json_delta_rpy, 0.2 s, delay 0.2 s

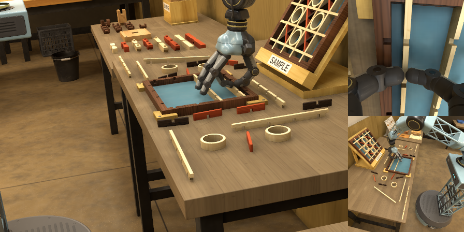R 741 -279 31, -12 2 -99, -99 8 12, 1, tips 0 -15 158, 30 103 173, 0 9 160, -30 102 173. Camera 141 -1736 508, 25 91 -34, 95 -30 -9

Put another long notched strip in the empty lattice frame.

{"arm": {"position": {"x": 0.0, "y": 0.0, "z": 1.2}, "grip": 0.02, "middle": {"middle_x": 0.0, "middle_y": 1.0, "middle_z": 0.0}}}
